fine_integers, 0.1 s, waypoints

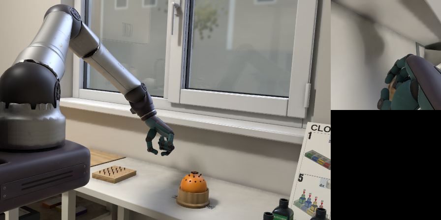R 617 68 103, -32 -16 -93, 76 -63 -16, 2, tips 17 34 106, 18 60 108, 7 43 74, -10 40 66, -21 39 59. Base. Camera -366 -612 410, 82 56 -12, 56 -82 5
61715,6798,10349,27713,13575,-5725,236,1747,3433,10593,1801,6013,10817,671,4323,7373,-969,4025,6571,-2104,3917,5946,0,0,0

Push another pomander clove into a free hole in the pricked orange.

62461,15341,8611,26277,15758,-3927,252,1749,3416,10647,1788,5911,10814,666,4296,7324,-978,4040,6544,-2122,3930,5950,27,-55,-6
